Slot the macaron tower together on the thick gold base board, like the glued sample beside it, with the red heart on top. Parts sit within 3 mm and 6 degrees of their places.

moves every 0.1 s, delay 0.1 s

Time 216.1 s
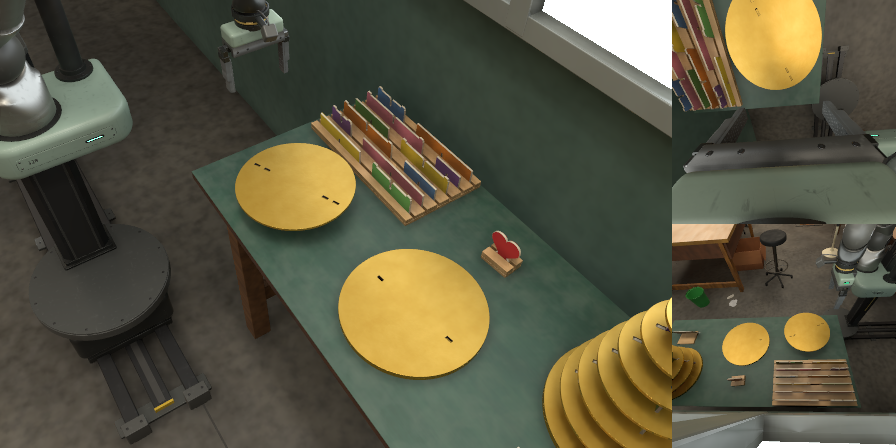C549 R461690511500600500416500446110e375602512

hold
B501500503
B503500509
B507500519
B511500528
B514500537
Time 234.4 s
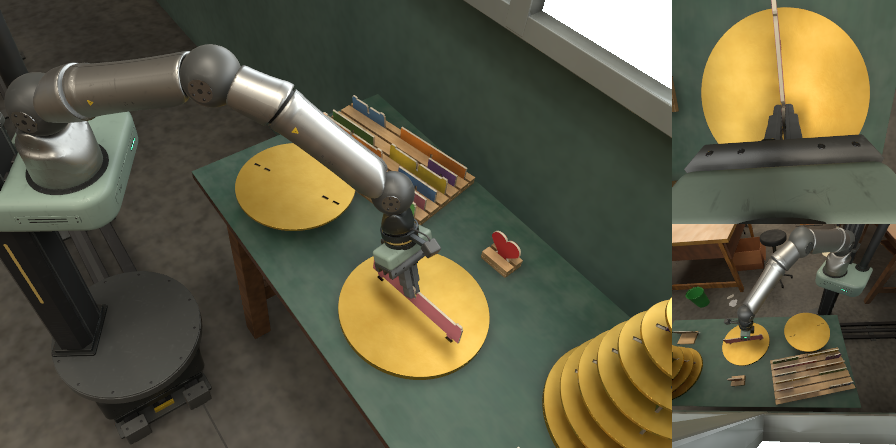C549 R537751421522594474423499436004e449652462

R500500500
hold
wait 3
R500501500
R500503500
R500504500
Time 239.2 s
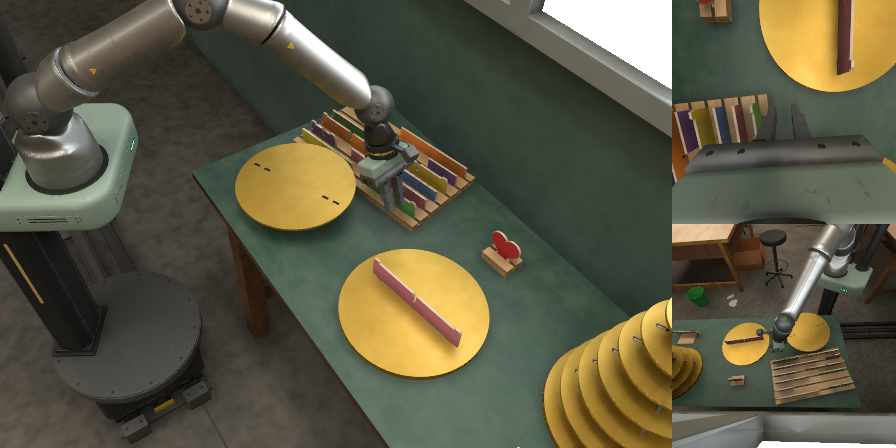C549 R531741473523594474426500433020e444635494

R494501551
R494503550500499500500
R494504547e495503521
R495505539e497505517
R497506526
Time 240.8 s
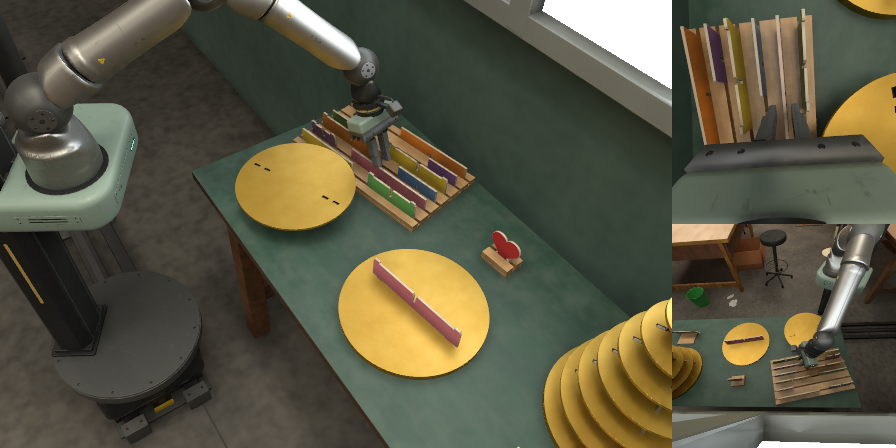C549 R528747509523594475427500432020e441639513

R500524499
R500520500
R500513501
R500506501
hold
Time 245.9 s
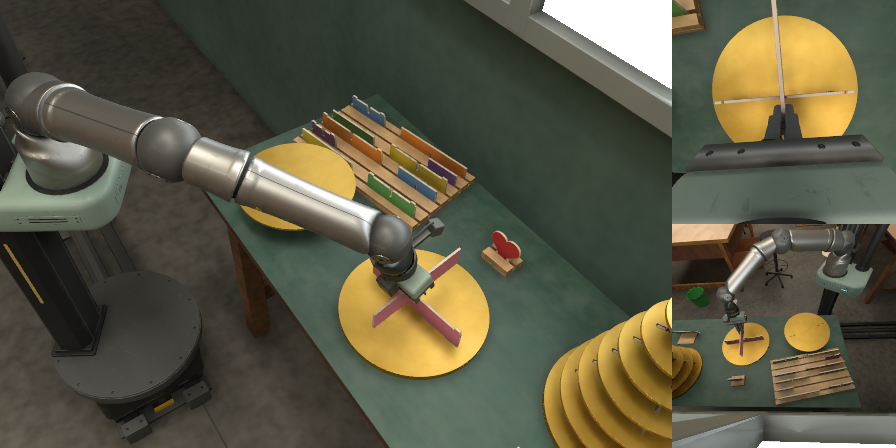C549 R535743417526594521565499424004e436662428

R500514501
R500514500
R500515500
R500513500
R500510500
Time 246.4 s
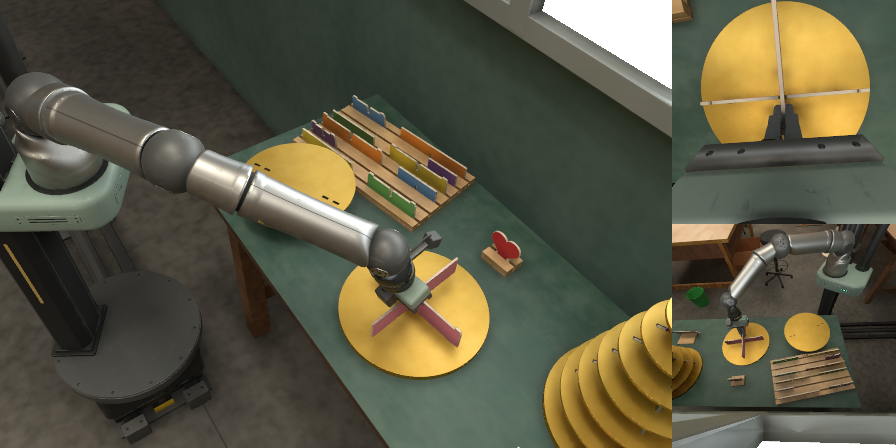C549 R535751417526594522565500424004e437667427

R500508500
R500507500
R500506500
R500505500
R500506500
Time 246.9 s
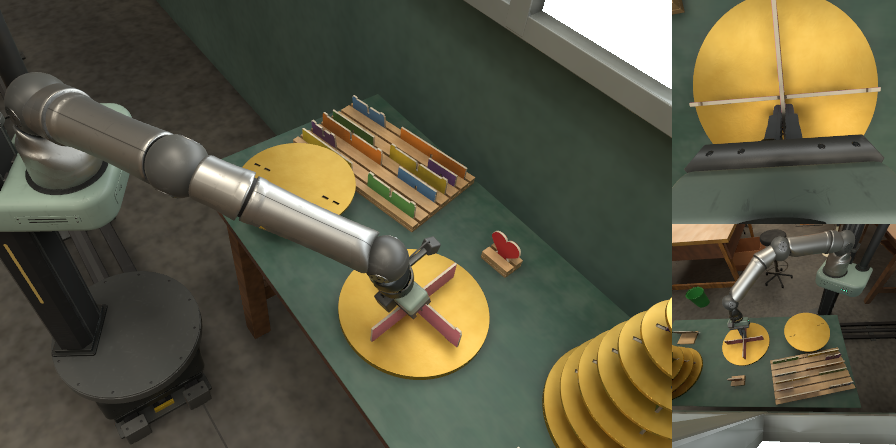C549 R535755417526594522565500424004e437670427

hold
hold
R501501500
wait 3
R500500500
hold
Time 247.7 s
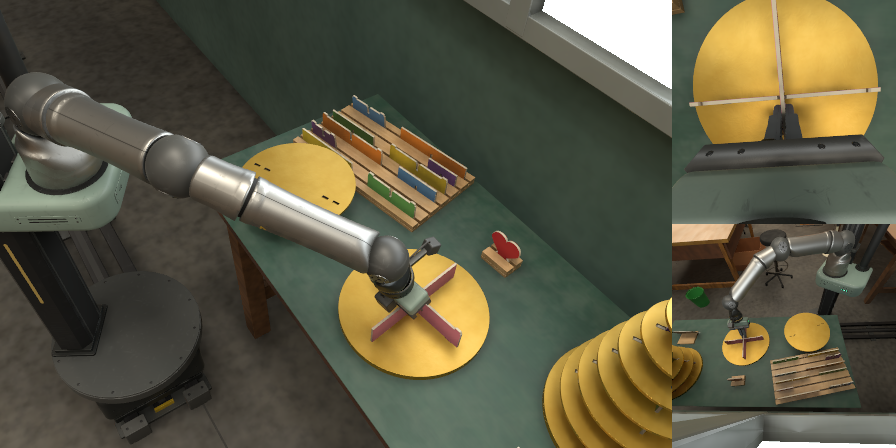C549 R535755417526594522565500424004e438670427

hold
hold
R500500500500500500516
hold
hold
hold
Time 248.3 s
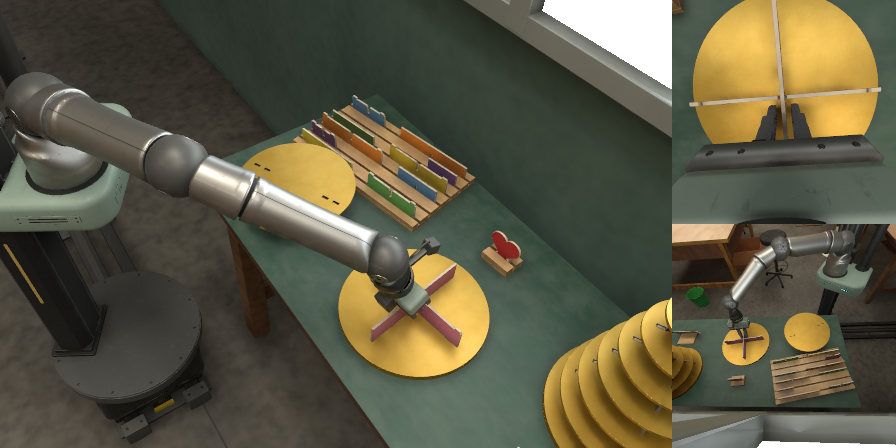C549 R535755417526594522565500424020e437669427

R500499500
R500496500
R500490500
R500479500
R498472500499499500500
R493477502496495498500
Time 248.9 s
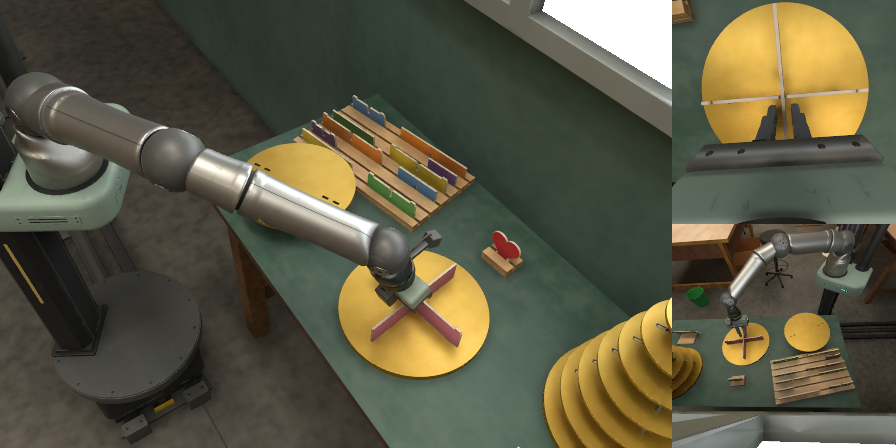C549 R535746417526594521565499424020e436663427

R488487504492490497500
R482494505488486495500
R478498506485483494500
R475501506484481494500
R475503507484480493500
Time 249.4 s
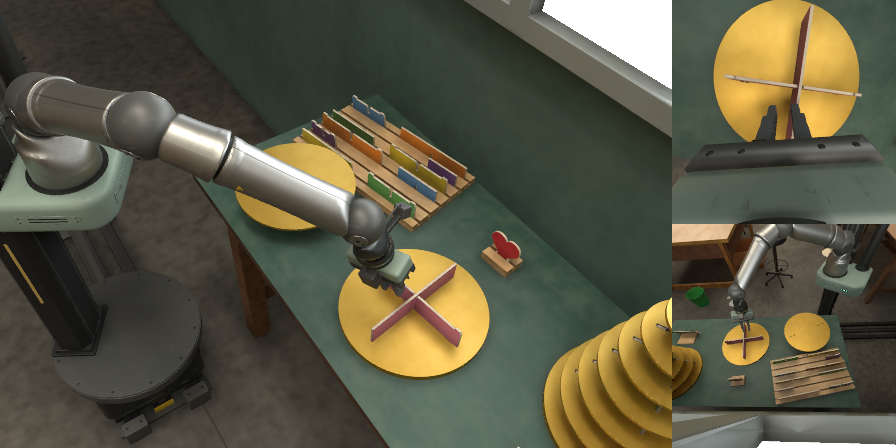C549 R526743419531595508580479444020e429648426

R474503508485480492500
R473503509486480492500
R472504511488479491500
R471505512490478491500
R469504513492478490500
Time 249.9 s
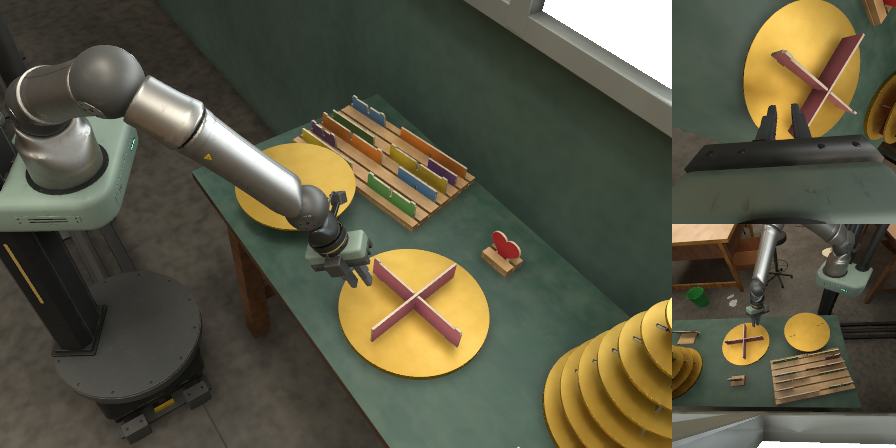C549 R511745424545589498589455487020e420631429

R467504514494478488500
R465504516497478487500
R465504517500478487500
R464504518503478486500
R463504519506479484500
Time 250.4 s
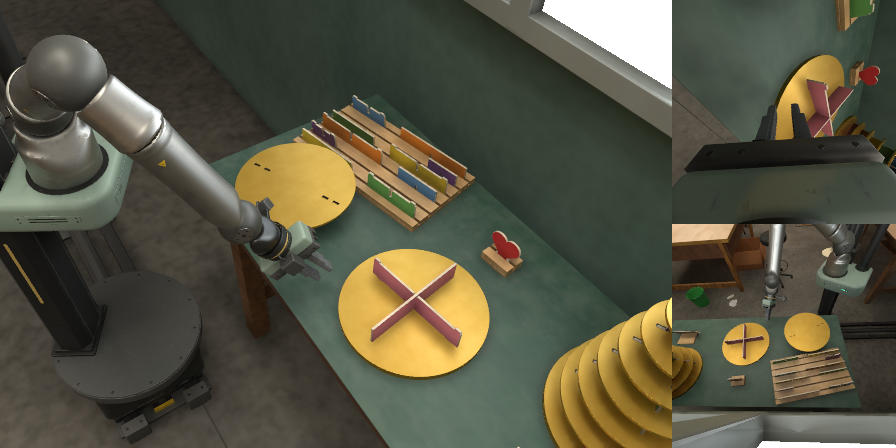C549 R490747434564575518569434529020e405626421

R462503520510481484500e461526457
R462502520512482484500e465529462
R463502519514483484500e470532467
R464502518515485484500
R464501517516486484500
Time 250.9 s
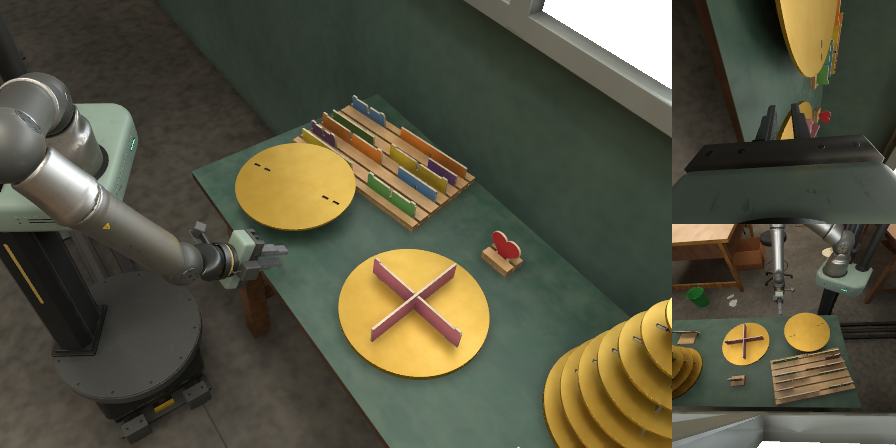C549 R471748444571548551538413531020e390638404

R464500517517486485500
R467500517517487486500
R472500519516489487500
R482500522514491489500
R493500524510493492500
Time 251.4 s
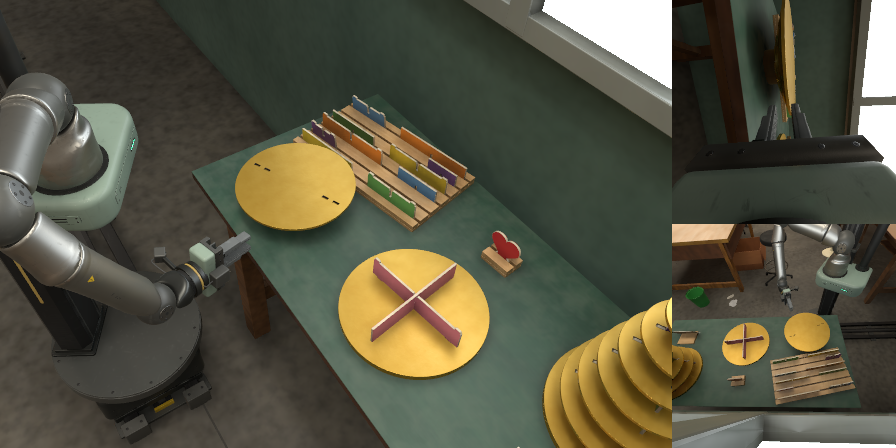C549 R453748455565510576507400507020e382658394

R502500520505496495500
R505500513502498498500
R504501507
hold
R500500500
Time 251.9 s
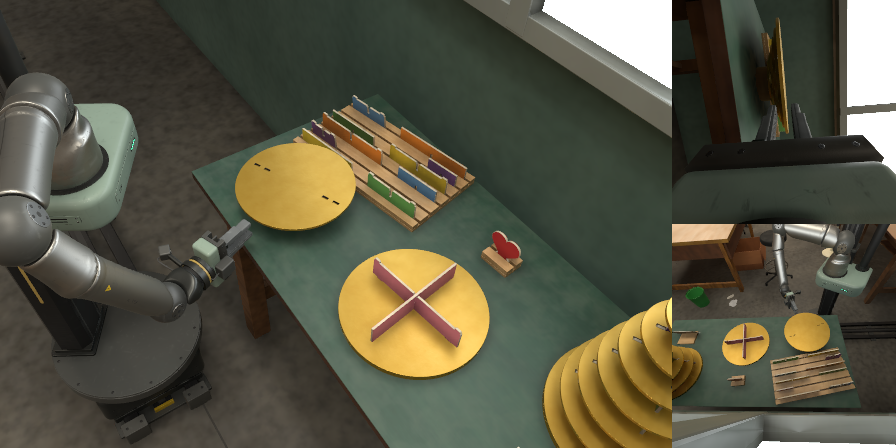C549 R454748463560500580500400500020e385667393

hold
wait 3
R502500503
R505500507
R509500512
R511500515500501500500e505507500
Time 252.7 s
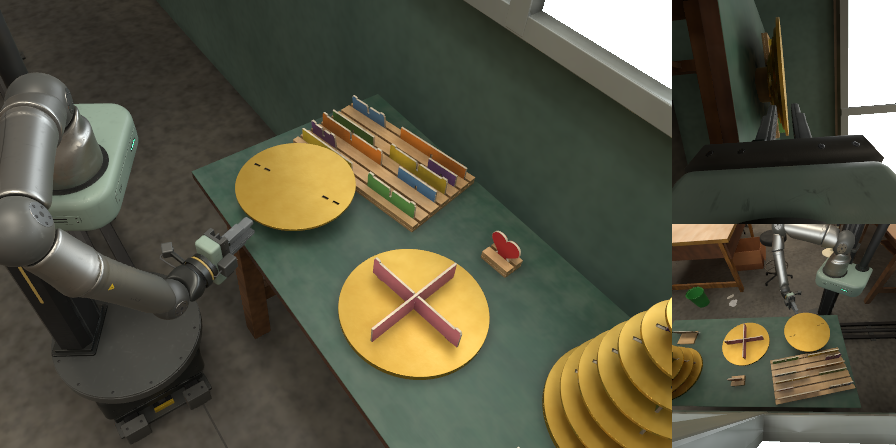C549 R456748465560500580500400500020e386668393

R510500513e504506500
R506500508e502505500
R503500504
R501500501
hold
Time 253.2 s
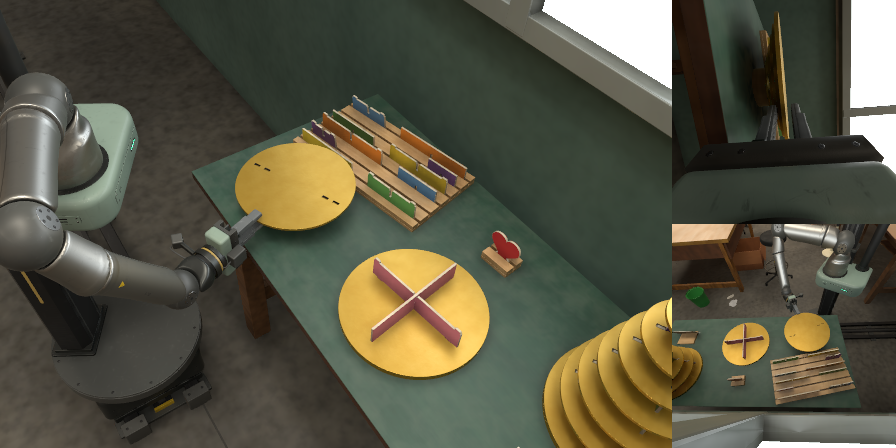C549 R460748470561500579500400500020e388670393

hold
R500500500500500500480
hold
hold
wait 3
R500494500
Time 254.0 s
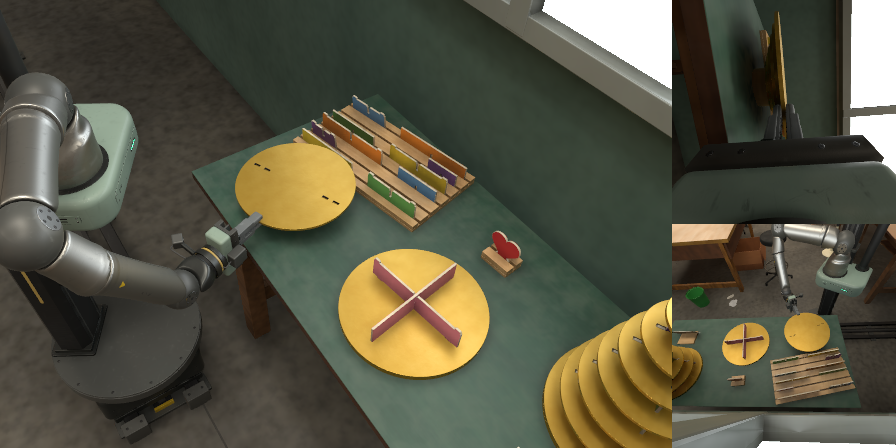C549 R460748470561500579500400500006e388670393

R502489498
R510488487500501500500
R520490475501503499500
R527492467502504498500
R530494463502505498500
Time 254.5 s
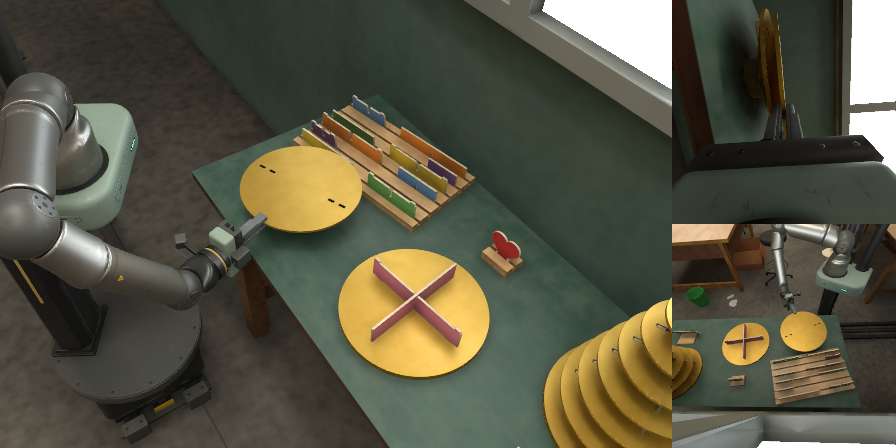C549 R464744464563501578501400501006e388665394

R532496460501505499500
R532497460501505499500
R532498460501505499500e507507501
R532498460501505499500e508509501
R532499460501505499500e508511501
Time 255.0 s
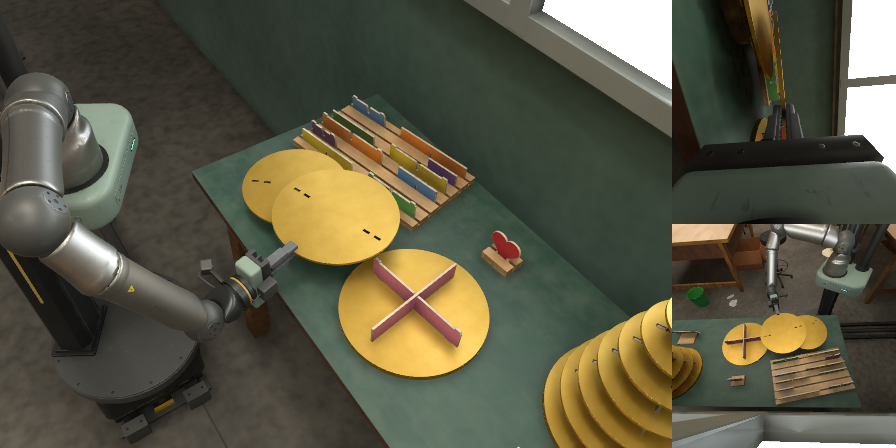C549 R481742442569500572500400500006e392665395

R532499461501505499500e510512502
R533499461501505499500e512514503
R533499461501505499500e512517503
R533500461501505499500e514520504
R532501461501505499500e515523505
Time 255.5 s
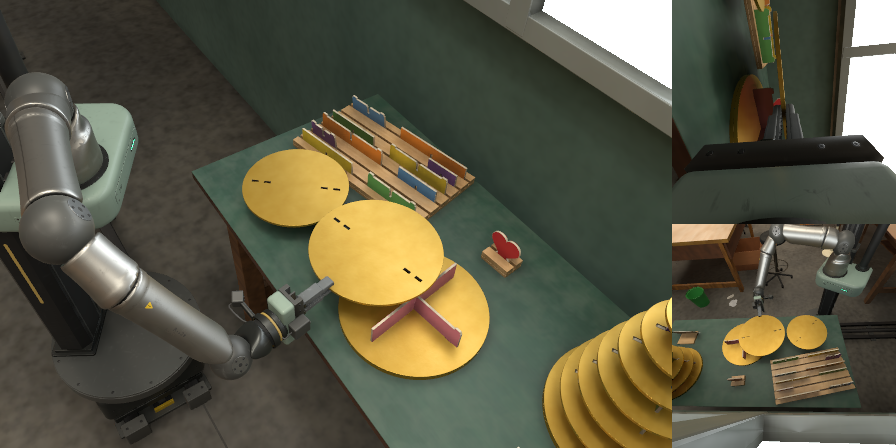C549 R499741420575499566499400500006e399672397

R530502464501505499500
R525503469501504499500
R516505480501503499500
R508507491
R503505497
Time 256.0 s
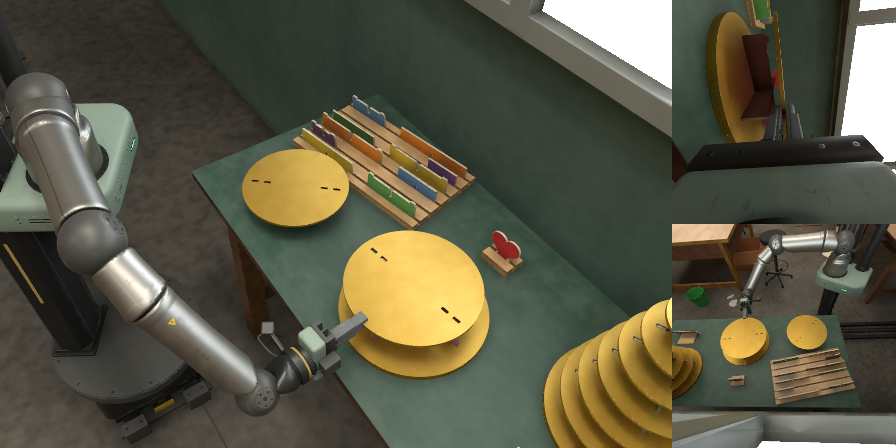C549 R513743402580499560499400499006e408685400

hold
R500499500
hold
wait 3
R500501500501501498500
R501503500
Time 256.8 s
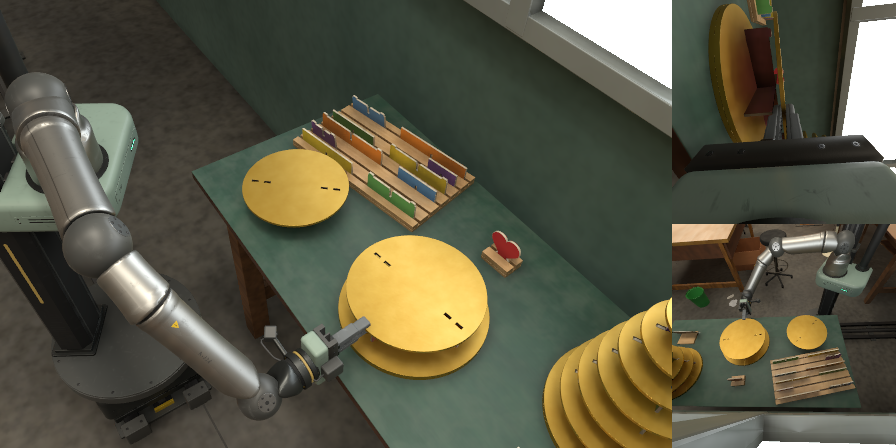C549 R514744401580499560499400499006e408685400

R501504500501500498500
R500504501
R499504501
R500502500500500500500
R500501499500500501500
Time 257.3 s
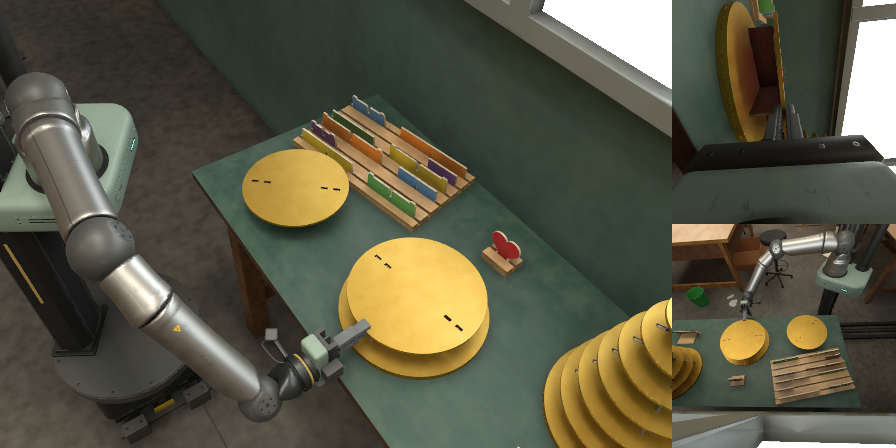C549 R514747401580498559498400499006e408688401

R500500499499500501500
R499500500499500501500
R499501500499500501500
R499502500499500501500
R500501500499500502500
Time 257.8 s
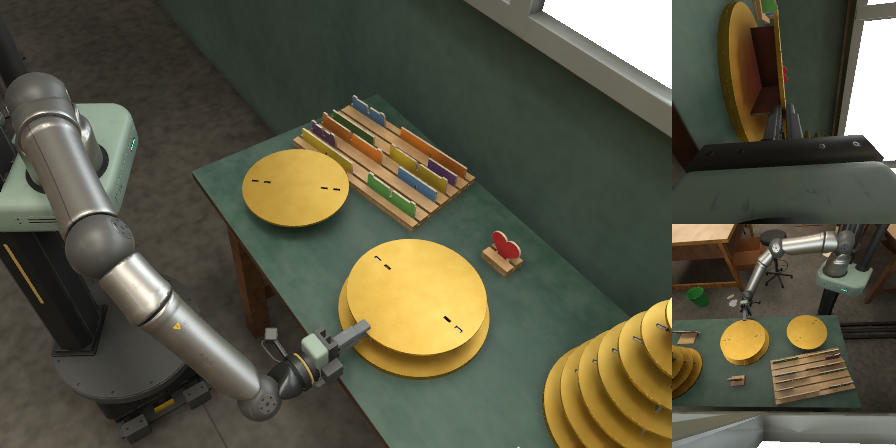C549 R514747401580501559500400501006e409686401

hold
R500501500499500501500
R500501500499500501500
hold
hold
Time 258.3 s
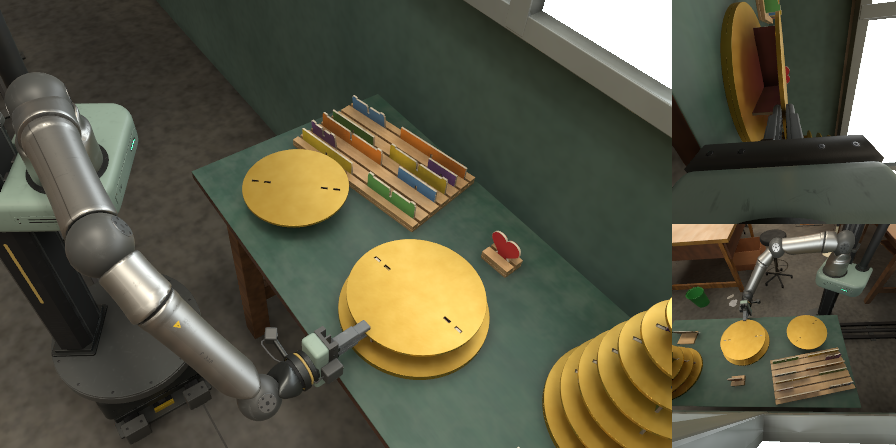C549 R514747401580503559502400502006e409686401

hold
hold
R500500500499500501514
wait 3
R497500497
R492500494
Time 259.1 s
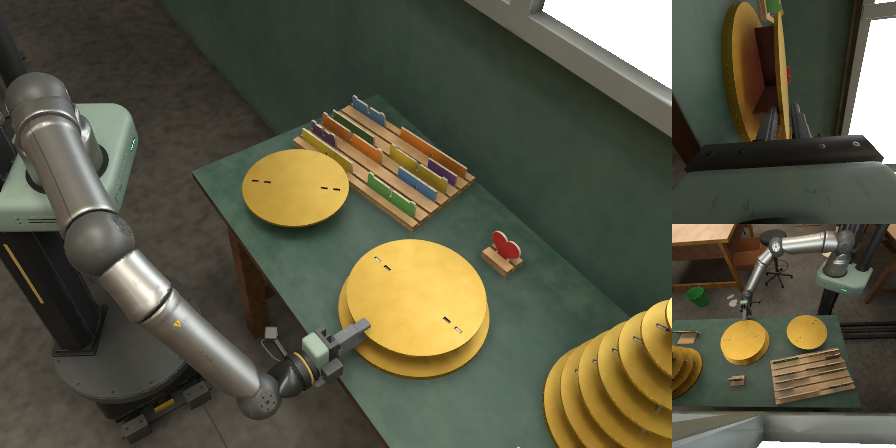C549 R514747401580504559503400503020e409685401

R485499491500501502500
R479499491501503504500
R479497497502506507500e478474490
R484495509503510511500
R488494522504513515500
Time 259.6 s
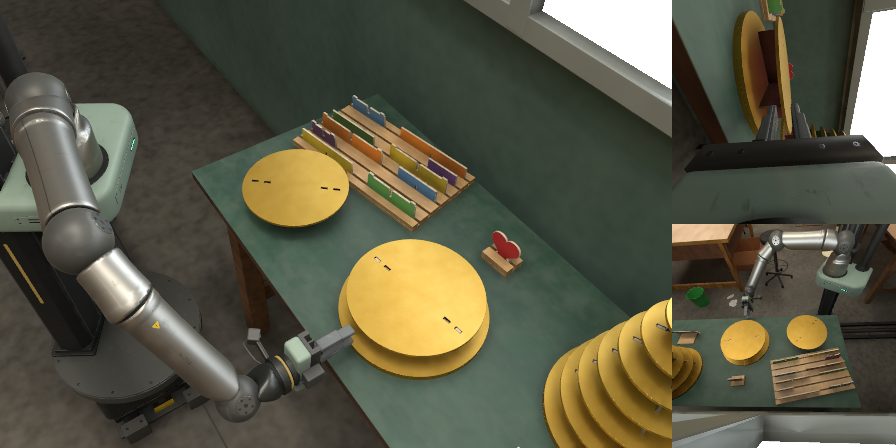C549 R506747398583508555509400501020e402678397

R491494531505516518500
R493494535506517520500
R495494539507517520500
R497495540508517518500
R498496540508516515500e513467520
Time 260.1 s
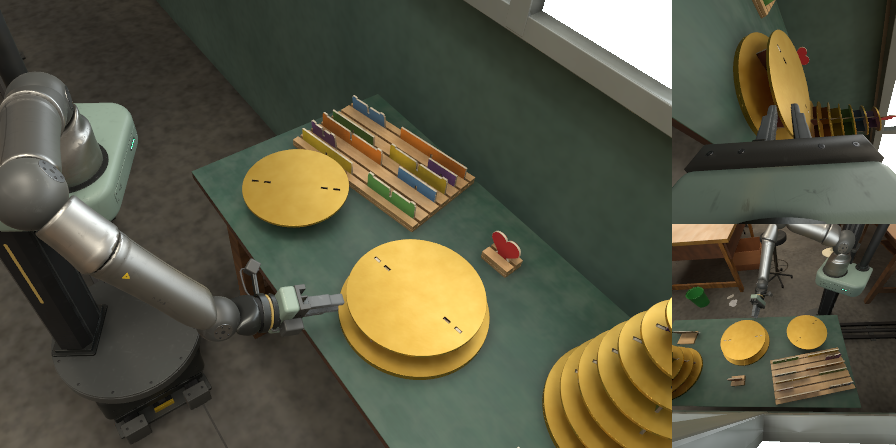C549 R501743414590533530539410483020e393653399

R500497541509517513500e532461535
R502498542510519512500e541460545
R502498544511521512500e541465550
R502498545512523511500e538471552
R503498547512523510500e535476553
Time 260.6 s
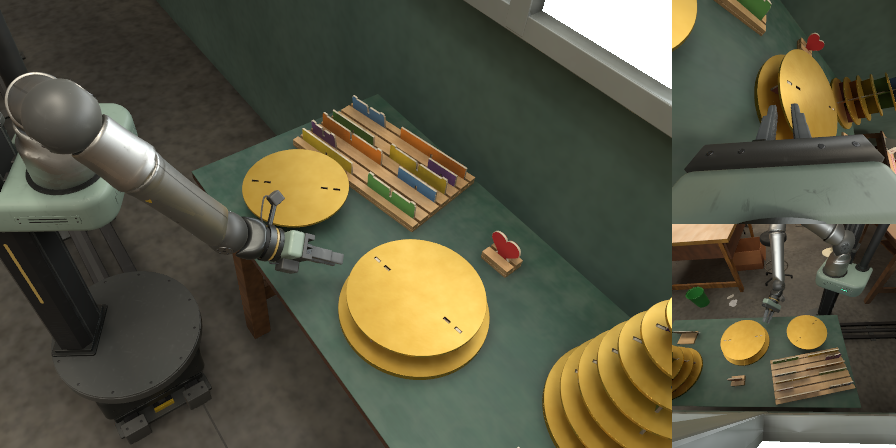C549 R501742438585551508548427451020e409633418

R504499547512523509500e532482553
R504500547512524508500e528486553
R503500548512524507500e524489553
R503500549512524507500e520492551
R503500549512524507500e517496547
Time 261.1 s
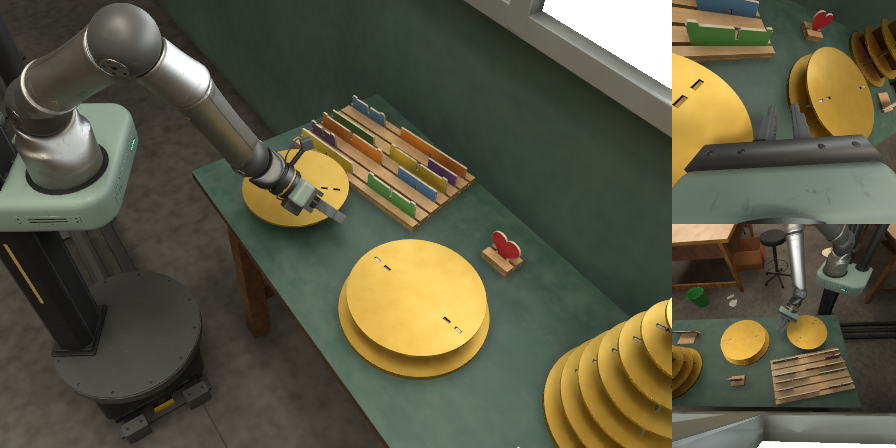C549 R503741465575565486529449419020e426623447

R503501549512524506500
R503501549512524505500
R504502550512524505500e514508533
R504502550512524505500e515512526
R503502550512524505500e515515524
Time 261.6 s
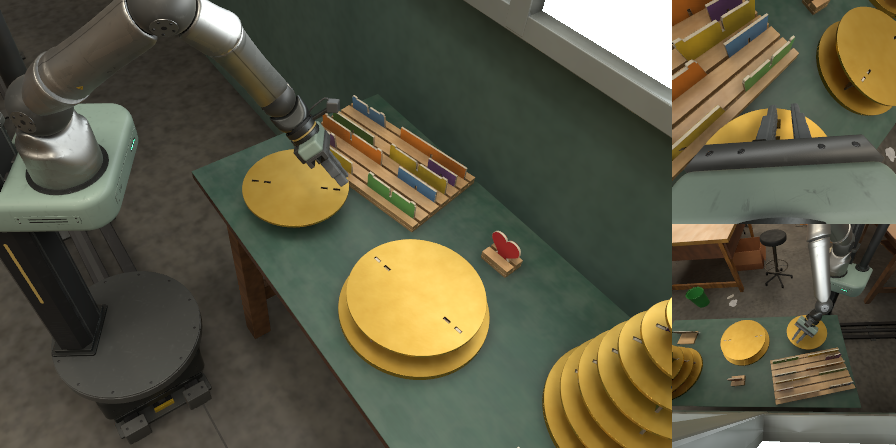C549 R506741493558577473492472404020e435624469

R502502551512524505500e515517523
R503502551512523505500
R503502551512523505500
R503503551512523504500
R503504548511522504500
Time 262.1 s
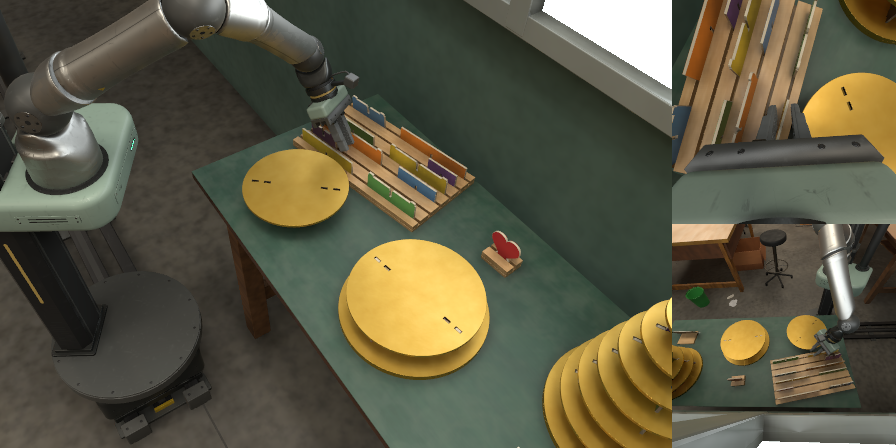C549 R508742521537588470451491413020e443634483

R503505542510519504500
R503506529507513502500
R501506515504507501500
R500503506
hold
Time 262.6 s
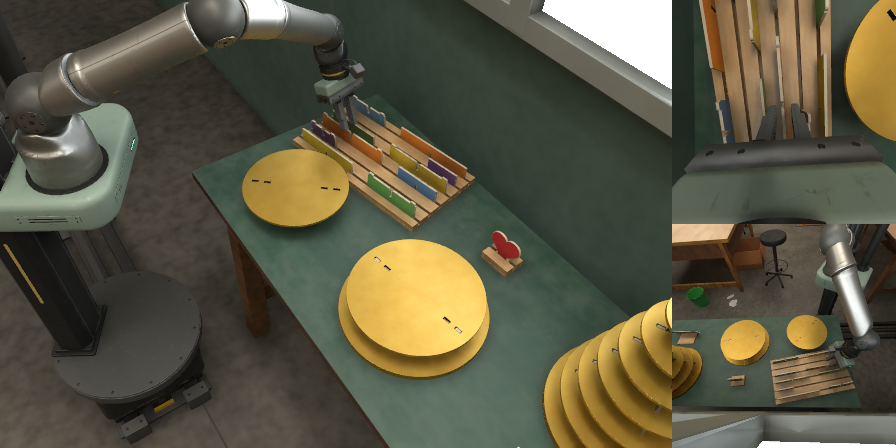C549 R509745540523594475427499431020e448644493

hold
hold
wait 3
R500504500
R500509501500500499500
R500516501
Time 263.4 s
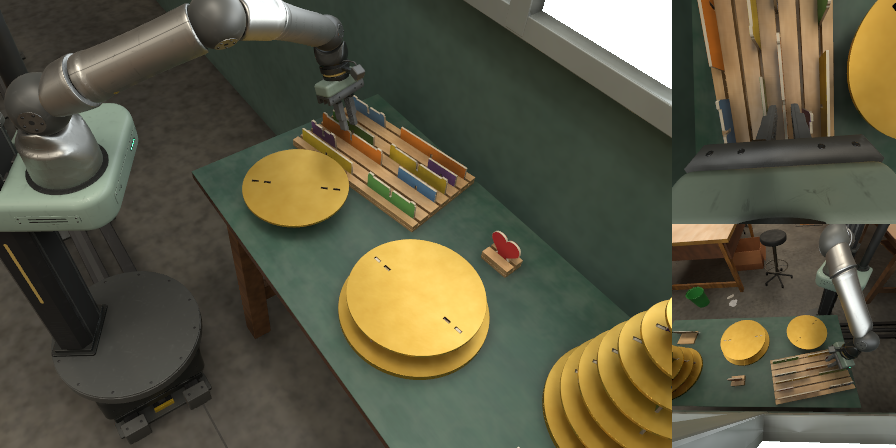C549 R510747541524594475427500431020e449645493

R500520501
R500517500
R500511500
R500505500
hold
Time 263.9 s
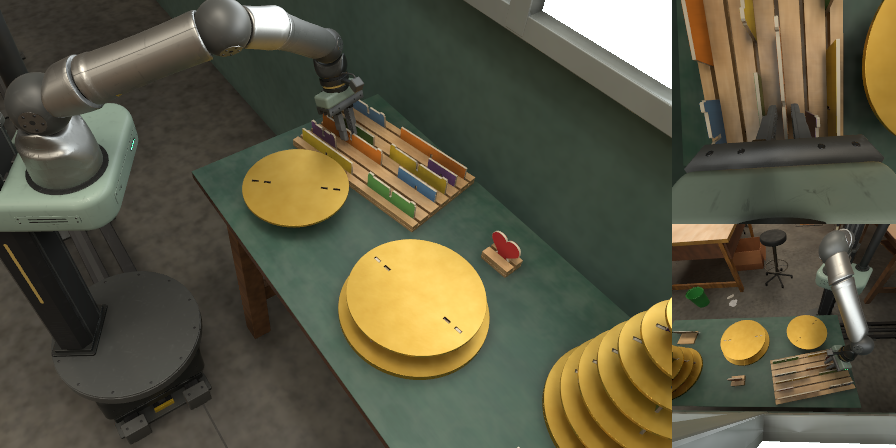C549 R510754541524594475427500431020e450649495

hold
hold
R500500500500500500480
hold
hold
hold
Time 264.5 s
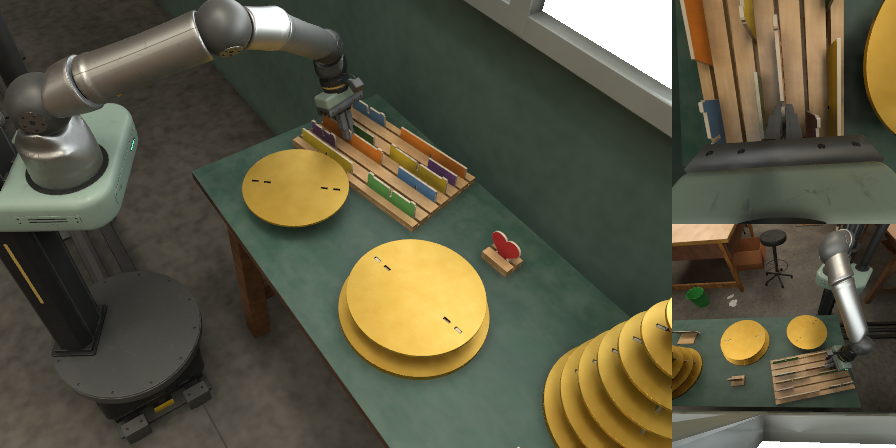C549 R510755541524594475427500431004e450650495

hold
hold
R500493500
R500485499
R501473493
R504465485
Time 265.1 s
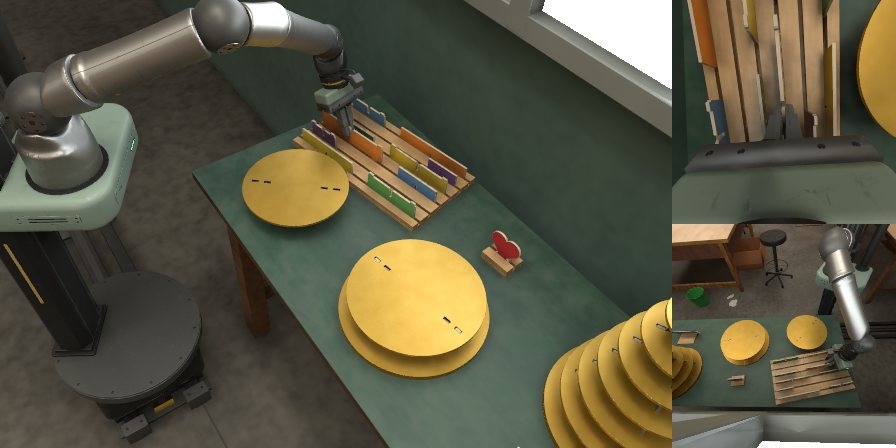C549 R509750540524594475427500431004e450648494

R507464471500501500500
R509469460
R511475453
R512480451499501501500
R513484450
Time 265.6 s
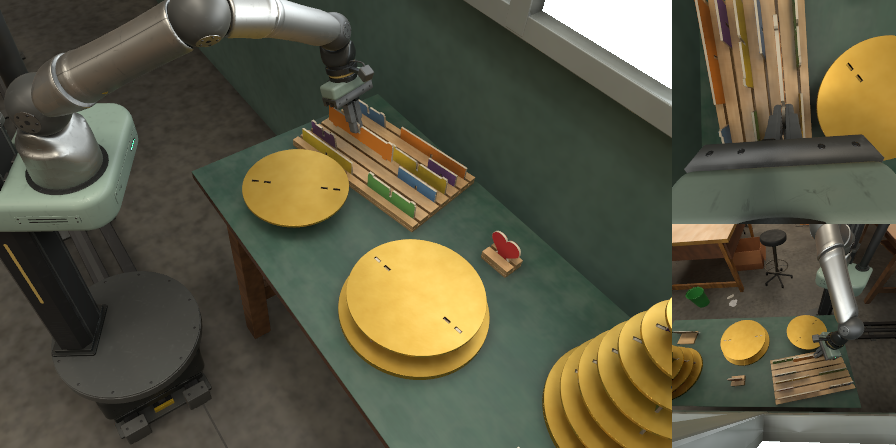C549 R514733521524594475427500432004e444636481

R512486450500501500500
R512488448
R512490448500501500500
R513492448
R513494448
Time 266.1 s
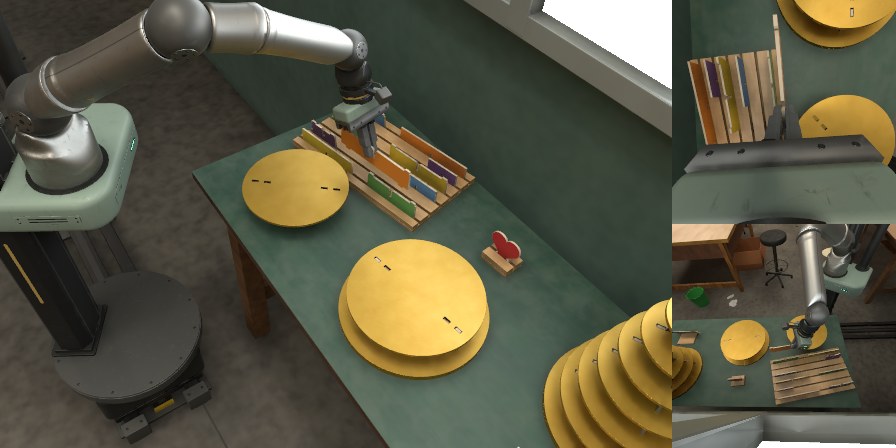C549 R520726492523594474425500433004e439631465

R513495447500501499500
R512496447
R512498447499501500500
R513499448
R513499448500501500500
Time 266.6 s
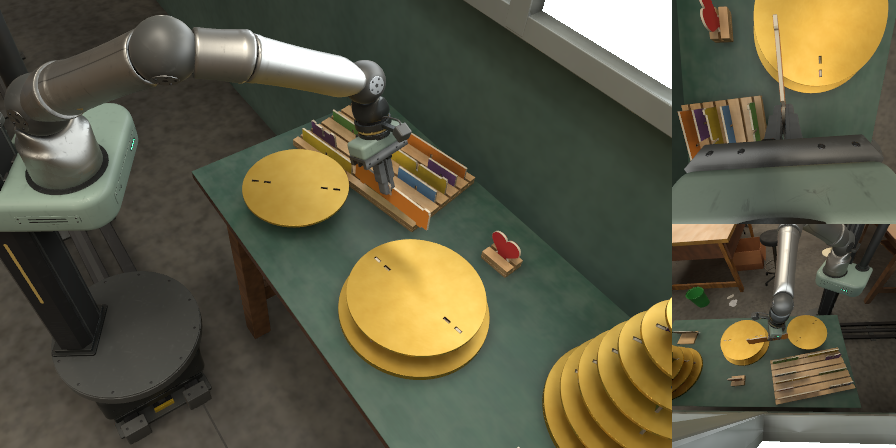C549 R527724462523594474425500434004e436633451

R513500447
R513501447
R512502448
R511502451
R510504457499501500500
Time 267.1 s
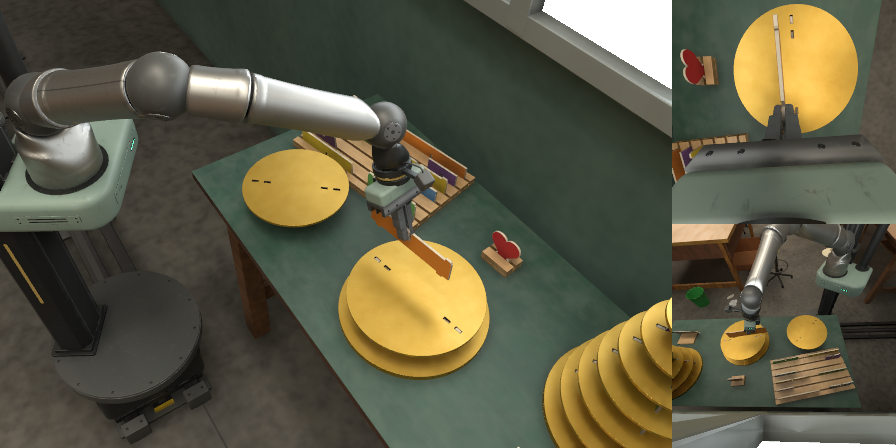C549 R534724433522594474424500435004e435641440

R508505469
R505505483
R502503493
hold
hold
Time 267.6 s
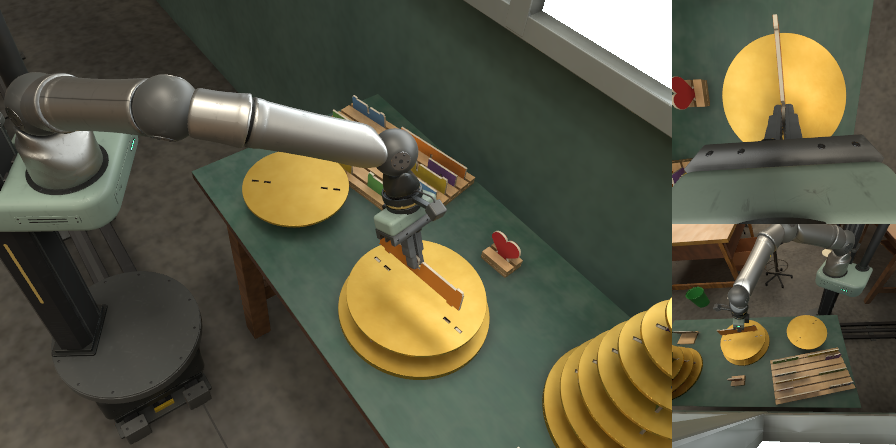C549 R536727421522594473424499436004e436648436

hold
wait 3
R500505500501500500500
R501512500
R502521500
R502526501
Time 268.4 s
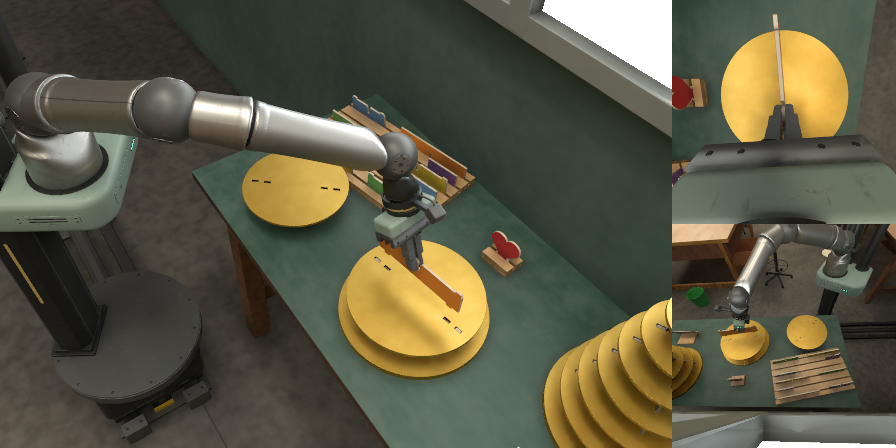C549 R537729421522594474424500436004e437649435

R501523500
R500514500
R499507500
hold
hold
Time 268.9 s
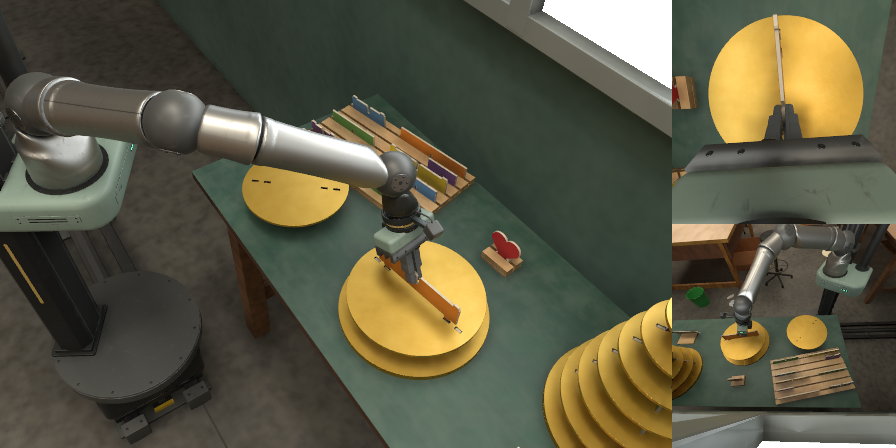C549 R537739422522594474424500436004e439654435

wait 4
R500501500
R501503500499499501500
R501504499
R500504500
R499505500
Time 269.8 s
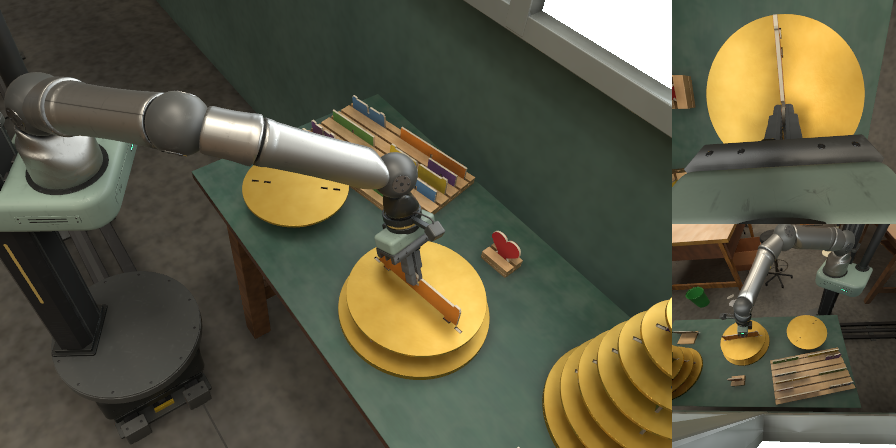C549 R537740421521594473424499435004e439655436

R500505500
R500505500
R500505500
R500505500
hold
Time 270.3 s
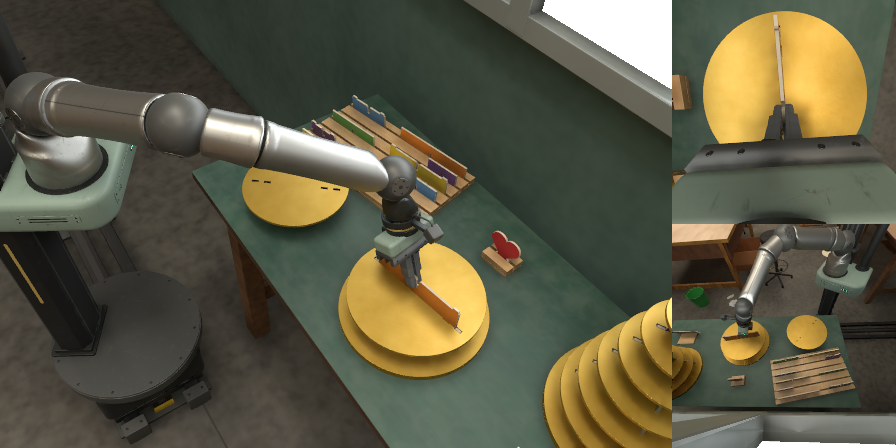C549 R537742421522594473424499435004e439656435

hold
hold
R500500500
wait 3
R500501500500500500516
hold
hold
